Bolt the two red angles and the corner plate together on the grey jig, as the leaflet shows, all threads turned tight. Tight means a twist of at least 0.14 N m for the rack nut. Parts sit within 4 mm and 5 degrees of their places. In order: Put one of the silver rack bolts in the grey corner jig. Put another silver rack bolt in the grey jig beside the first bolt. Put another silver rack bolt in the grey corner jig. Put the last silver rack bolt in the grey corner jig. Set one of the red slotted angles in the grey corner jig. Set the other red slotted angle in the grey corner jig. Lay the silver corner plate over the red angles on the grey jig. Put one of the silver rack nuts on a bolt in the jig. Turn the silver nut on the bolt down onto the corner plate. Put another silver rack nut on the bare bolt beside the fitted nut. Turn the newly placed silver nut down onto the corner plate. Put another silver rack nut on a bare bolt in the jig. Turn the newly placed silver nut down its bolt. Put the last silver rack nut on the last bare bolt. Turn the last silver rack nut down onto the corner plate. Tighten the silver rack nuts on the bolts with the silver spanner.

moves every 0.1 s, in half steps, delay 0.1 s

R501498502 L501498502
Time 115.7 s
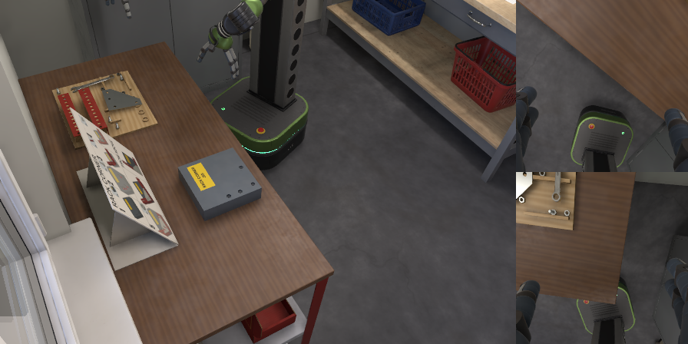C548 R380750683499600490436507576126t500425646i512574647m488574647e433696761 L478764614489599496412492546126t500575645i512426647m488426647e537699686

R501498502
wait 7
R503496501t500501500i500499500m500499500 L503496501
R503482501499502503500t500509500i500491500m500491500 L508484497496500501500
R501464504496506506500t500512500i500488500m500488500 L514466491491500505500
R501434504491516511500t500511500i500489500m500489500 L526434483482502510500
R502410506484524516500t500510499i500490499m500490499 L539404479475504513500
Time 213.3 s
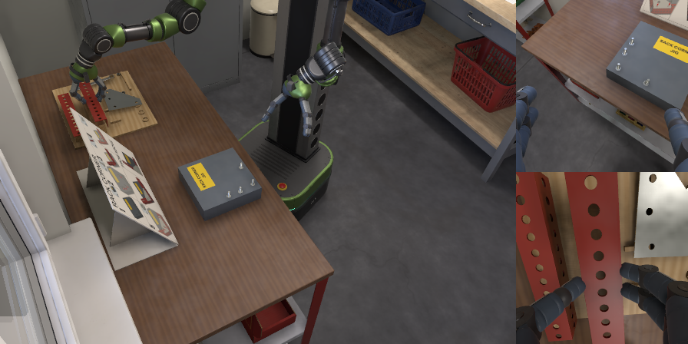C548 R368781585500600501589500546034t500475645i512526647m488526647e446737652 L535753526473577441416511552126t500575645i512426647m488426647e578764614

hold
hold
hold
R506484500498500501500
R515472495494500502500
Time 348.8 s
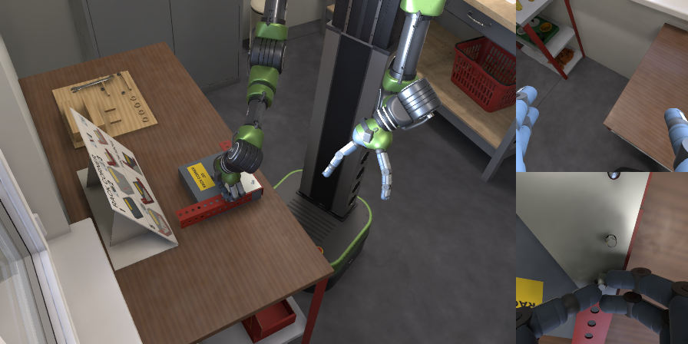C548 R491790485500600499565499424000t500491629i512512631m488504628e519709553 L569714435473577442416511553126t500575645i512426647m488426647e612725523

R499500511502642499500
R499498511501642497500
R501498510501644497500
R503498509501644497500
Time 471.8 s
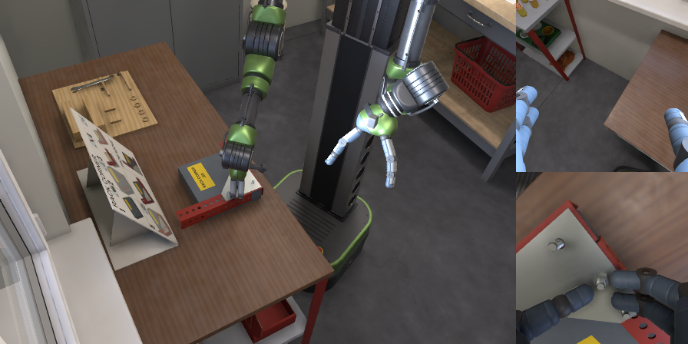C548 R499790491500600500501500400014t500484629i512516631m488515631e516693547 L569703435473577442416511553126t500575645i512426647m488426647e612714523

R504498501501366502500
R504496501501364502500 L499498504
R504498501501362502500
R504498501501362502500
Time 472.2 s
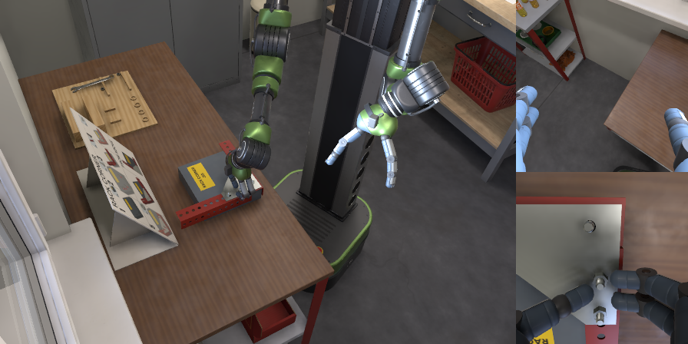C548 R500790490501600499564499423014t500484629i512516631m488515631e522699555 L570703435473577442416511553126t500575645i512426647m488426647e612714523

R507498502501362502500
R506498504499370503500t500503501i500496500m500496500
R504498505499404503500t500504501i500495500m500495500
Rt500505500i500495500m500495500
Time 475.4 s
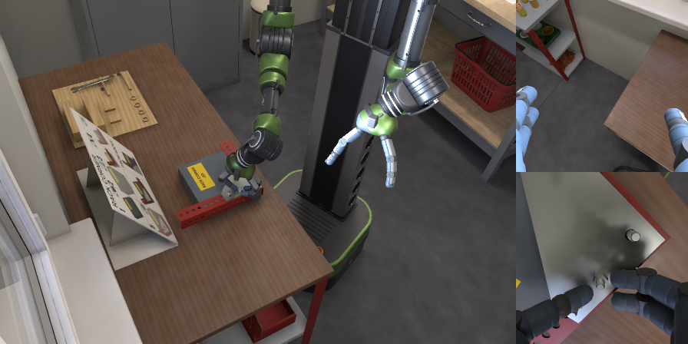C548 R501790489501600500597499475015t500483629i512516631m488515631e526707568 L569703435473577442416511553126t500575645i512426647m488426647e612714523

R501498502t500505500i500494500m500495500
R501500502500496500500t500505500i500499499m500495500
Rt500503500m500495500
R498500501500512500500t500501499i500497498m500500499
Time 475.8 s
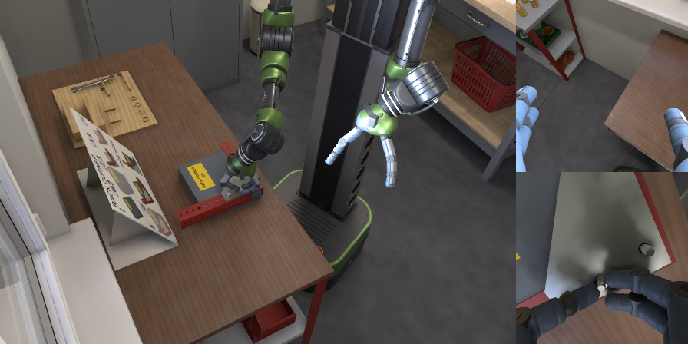C548 R501790490500600500600500508003t500490630i512511632m488509631e527709574 L569703435473577442416511553126t500575645i512426647m488426647e612714523

R497500503500552500500t500503498i500494498m500499499
R495500504500598500500t500506496i500492497m500497498
R493500504500636500500t500507495i500491496m500496497
R491500505500656500500t500506496i500492496m500497498
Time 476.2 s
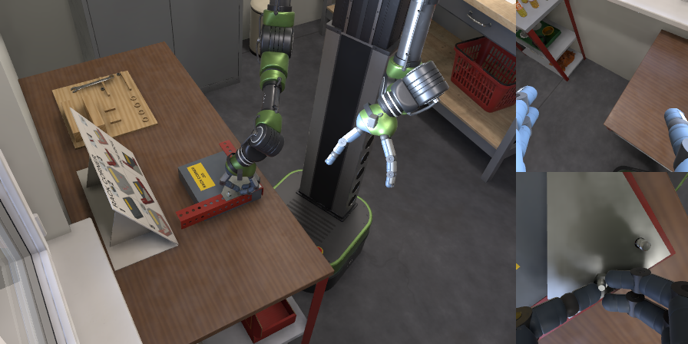C548 R501790489501600499599499488001t500490629i512512632m488506630e526708570 L569703435473577442416511553126t500575645i512426647m488426647e612714523

R492498509502664499500t500507495i500491495
R493498511502668499500i500490495
R496498514504668499500
R499498517504660499500t500506497i500494498
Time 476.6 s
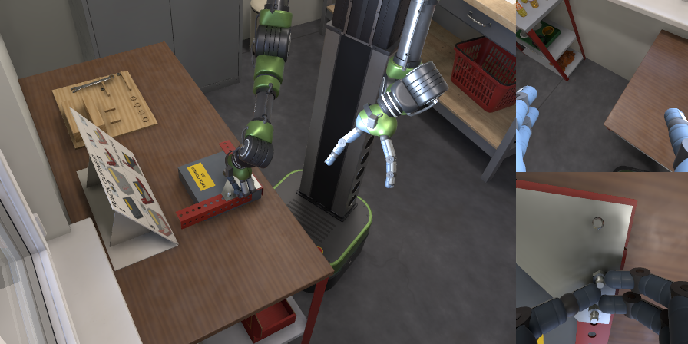C548 R499790489501600498559498419000t500490629i512510631m488503628e522699554 L569703435473577442416511553126t500575645i512426647m488426647e612714523

R504496518504622499500t500502499i500498499
R507496515504574499500t500498500i500502500m500501500
Rt500495501i500503500m500502500
Rt500494501i500505500m500504500
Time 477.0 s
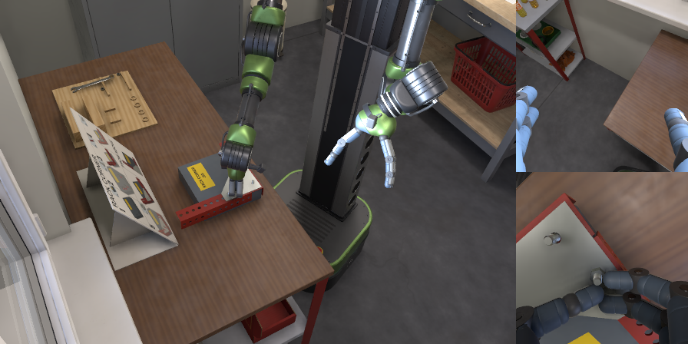C548 R498790490499600499493499400000t500493628i512510631m488504628e516693548 L569703435473577442416511553126t500575645i512426647m488426647e612714523

R511498507499506498500t500493501i500506500m500505500
Rt500495500i500504500m500508501
R499500503t500496500i500502500m500508502
Rm500506502
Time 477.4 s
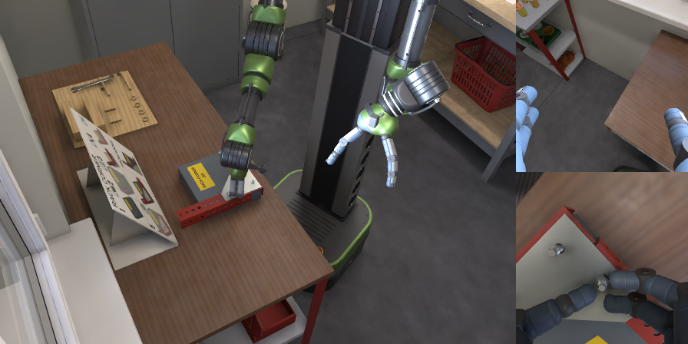C548 R500790491500600500487500401008t500486629i512515631m488508628e516693548 L570703435473577442416511553126t500575645i512426647m488426647e613714523

Rt500499501
Rm500502501
R501498502500478500500m500501501
R503498501500440500500
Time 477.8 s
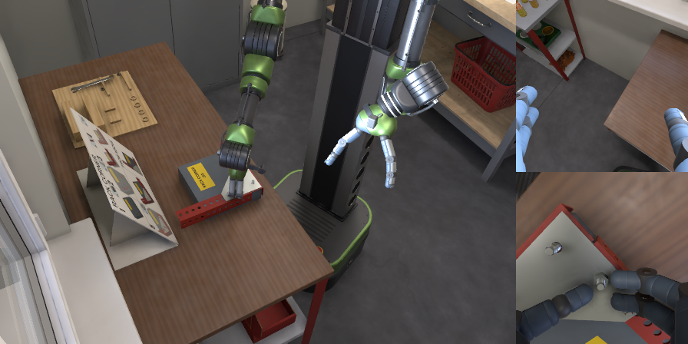C548 R499790491500600500487500401015t500483629i512516631m488515630e515693548 L569703435473577442416511553126t500575645i512426647m488426647e612714523

R502498499500402500500
R503498497500378500500
R503498497501368502500
R503496497501364502500
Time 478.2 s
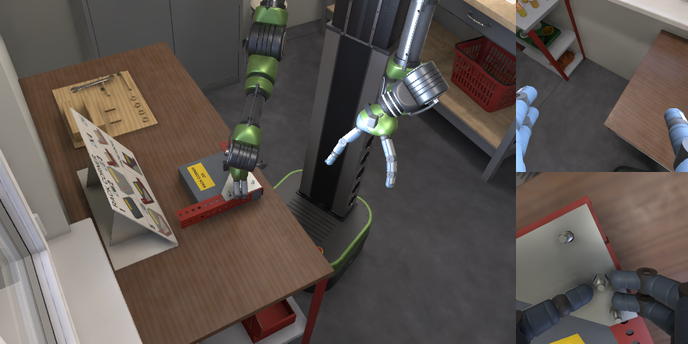C548 R500790490501600499525499403015t500483630i512516631m488516630e519695549 L569703435473577442416511553126t500575645i512426647m488426647e612714523

R504496501501364502500
R506496500501362502500
R505498503499364503500
R507498502499362503500
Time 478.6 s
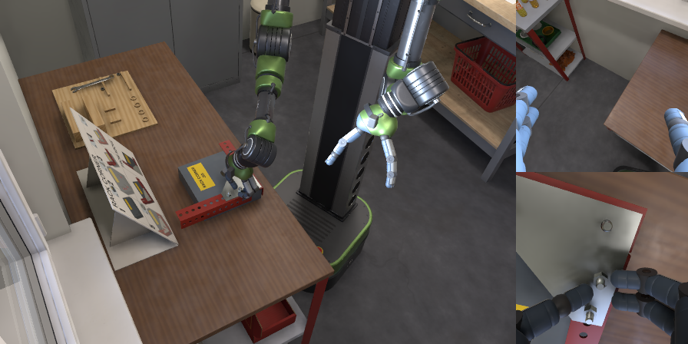C548 R500790489501600500582499443015t500483630i512516631m488516630e524702559 L569703435473577442416511553126t500575645i512426647m488426647e612714523

R504498505499384503500t500505500i500495500m500495500
hold
R501498504t500505500i500495500m500495500
Rt500505500i500495500m500495500
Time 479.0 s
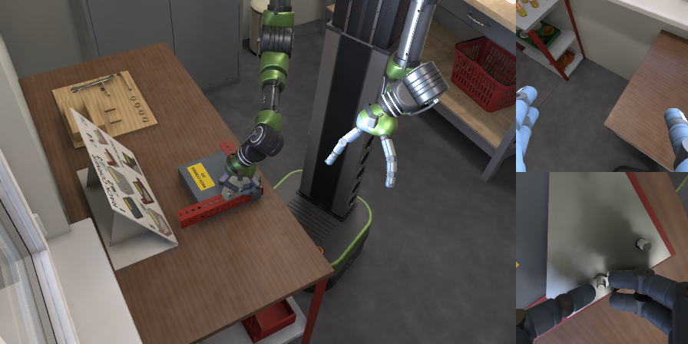C548 R501790489501600500600499502009t500487630i512513631m488512631e527709572 L569703435473577442416511553126t500575645i512426647m488426647e612714523

R501500502500498500500t500505500i500499500m500495500
R501500502500502500500t500501500m500495500
R499500503500530500500t500502499i500497499m500500499
R497500503500576500500t500504497i500495497m500499498
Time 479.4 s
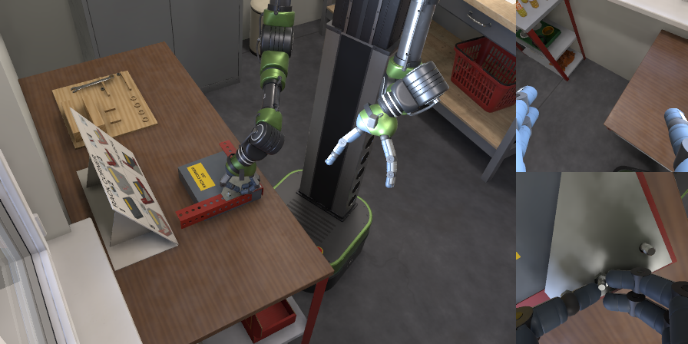C548 R501790489500600500600500507002t500490630i512512632m488507631e527709573 L569703435473577442416511553126t500575645i512426647m488426647e612714523

R495500504500620500500t500507495i500493496m500497497
R493500504500650500500t500508495i500492496m500496498
R492500507502662499500
R493498511502666499500i500491495
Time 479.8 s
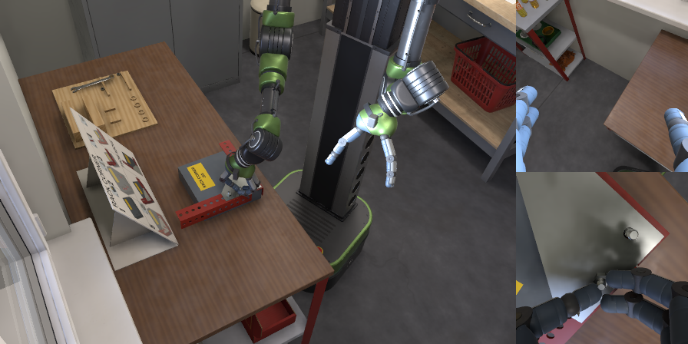C548 R500790489501600499592499461000t500491629i512512632m488505628e525705564 L569703435473577442416511553126t500575645i512426647m488426647e612714523

R496498514502668499500t500507496
R499498517504668499500
R504498518504642499500t500503498i500497499
R506496517504598499500t500499500i500501500
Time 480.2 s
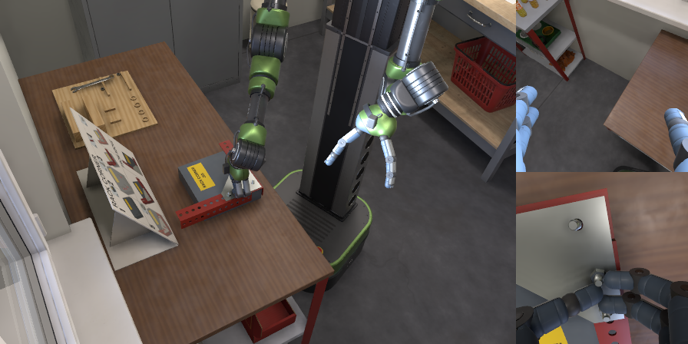C548 R499790489500600498530498404000t500492628i512510630m488503628e519696550 L569703435473577442416511553126t500575645i512426647m488426647e612714523

Rt500497501i500502501m500502500
R509496510501522497500t500494501i500504500m500503500
Rt500493501i500505500m500504500
Rt500490501i500505500m500509501
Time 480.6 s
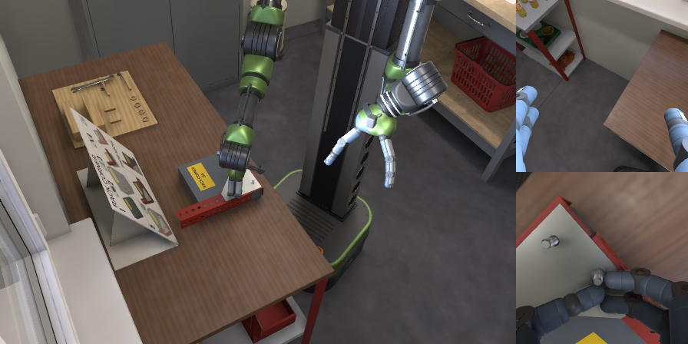C548 R498790490499600500489499401000t500493628i512512631m488505627e515693548 L569703435473577442416511553126t500575645i512426647m488426647e612714523

R506498504i500502500m500510502
Rt500496501i500501500m500507502
Rm500504502
hold
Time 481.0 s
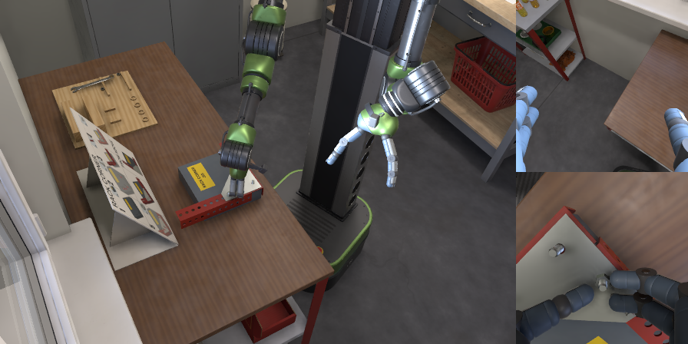C548 R500790491500600500487500401014t500484629i512516631m488514629e516693548 L570703435473577442416511553126t500575645i512426647m488426647e613714523

hold
R499498503
R499498503
hold
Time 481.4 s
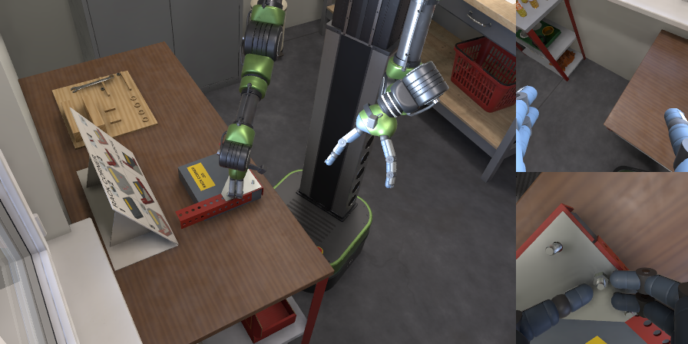C548 R499790491500600500487500401015t500483630i512516631m488515630e515693548 L569703435473577442416511553126t500575645i512426647m488426647e612714523

hold
hold
hold
R503498501500468500500
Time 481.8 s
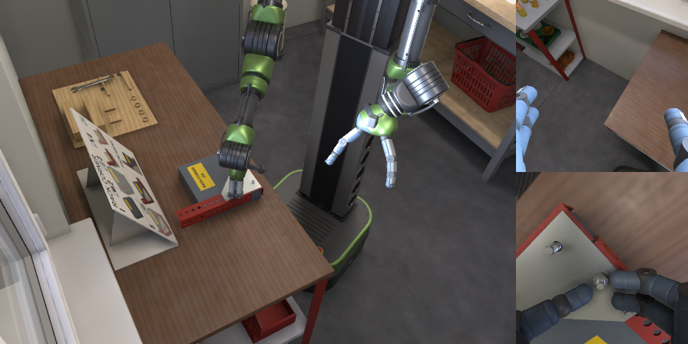C548 R499790491500600500487500401015t500483630i512516631m488515630e515692547 L569703435473577442416511553126t500575645i512426647m488426647e612714523

R504498501501436502500
R504498499501410502500
R504496499501404502500
R503488501500426500500
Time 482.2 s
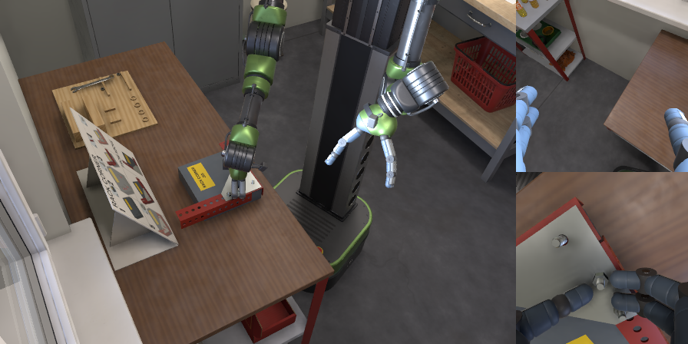C548 R499790490500600500511500401015t500483630i512516631m488515630e517693548 L569703435473577442416511553126t500575645i512426647m488426647e612714523

R501476502
R501464502500480500500
R499454504
R501456504
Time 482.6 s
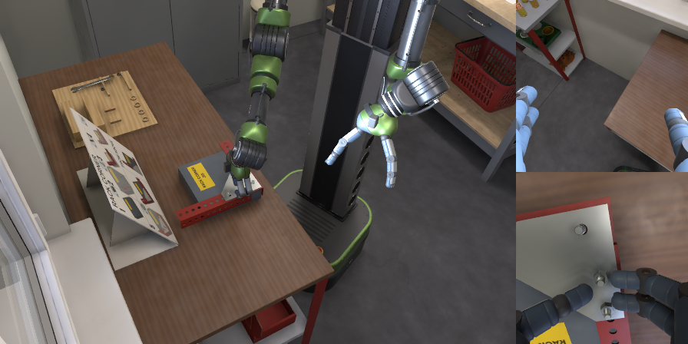C548 R500788490500600500541500409015t500483630i512516631m488515630e520697552 L569703435473577442416511553126t500575645i512426647m488426647e612714523

R499462504
R501474504
hold
hold
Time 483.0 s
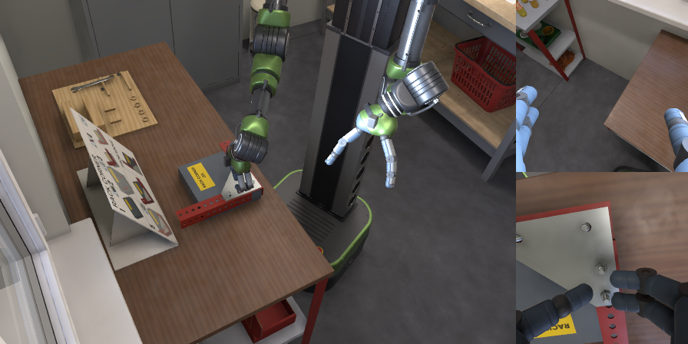C548 R500782490500600500542500409015t500483630i512516631m488515630e521700556 L569703435473577442416511553126t500575645i512426647m488426647e612714523

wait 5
R501500504
hold
hold
R501496504494500502500
R501490504489500504500
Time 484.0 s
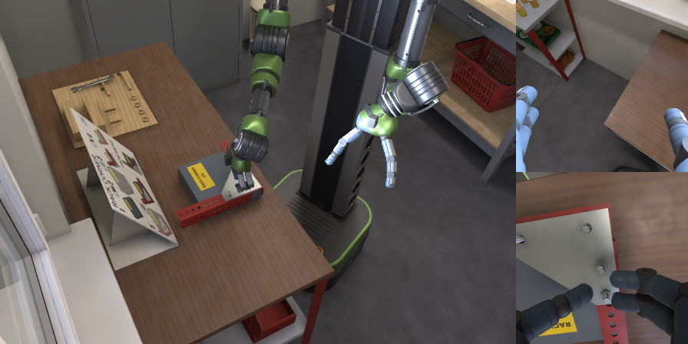C548 R500781490500600500542500409015t500483630i512516631m488515630e521700556 L569703435473577442416511553126t500575645i512426647m488426647e612714523

R501482504477500508500
R500474506466500511500
R501464508458500514500
R501454510453500516500
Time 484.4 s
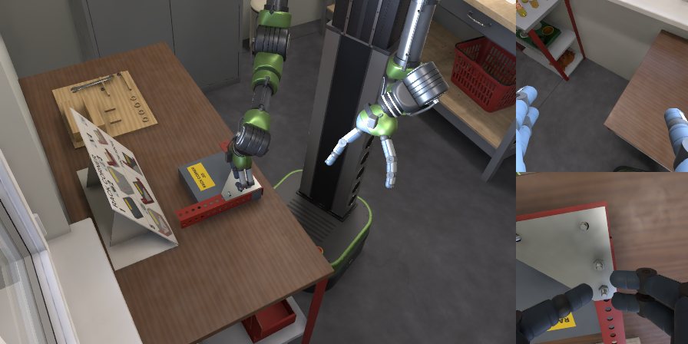C548 R500780490498600494542495409015t500483630i512516631m488515630e523704563 L569703435473577442416511553126t500575645i512426647m488426647e612714523

R500434513451502516500
R498412513451502518500
R493388517451502518500
R490372520454504519500
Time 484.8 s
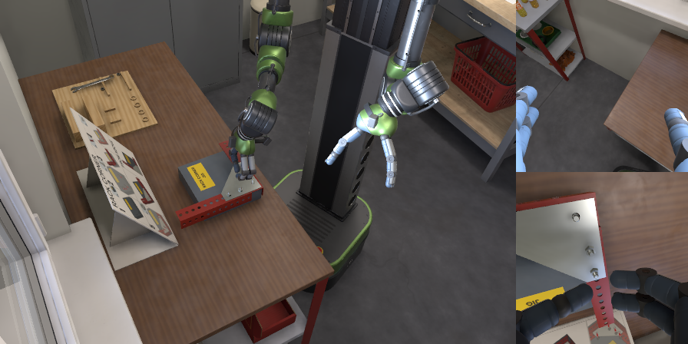C548 R500771491489594467543475413015t500483630i512516631m488515630e526711579 L569703435473577442416511553126t500575645i512426647m488426647e612714523

R482362529456504519500
R474362536459506518500
R460370551466506518500
R443382563472506518500
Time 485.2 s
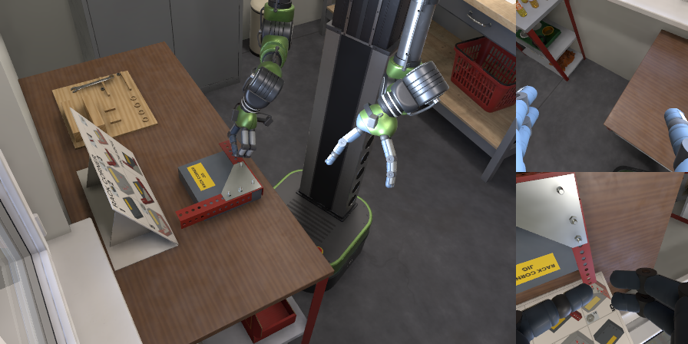C548 R498751493480582447545459420015t500483630i512516631m488515630e528714593 L569703435473577442416511553126t500575645i512426647m488426647e612714523

R427410579484508516500
R412438592494508515500
R405464601506510513500
R400482605515512514500
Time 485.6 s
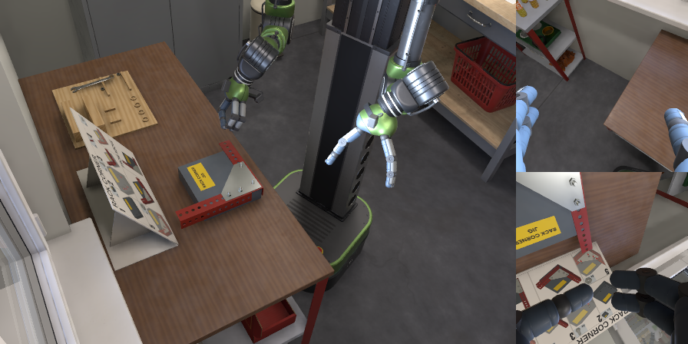C548 R489737502473574438546454424015t500483630i512516631m488515630e529715604 L569703435473577442416511553126t500575645i512426647m488426647e612714523

R398492605521514514500
R398496605527516517500
R398498605531518517500
R398498605533518517500
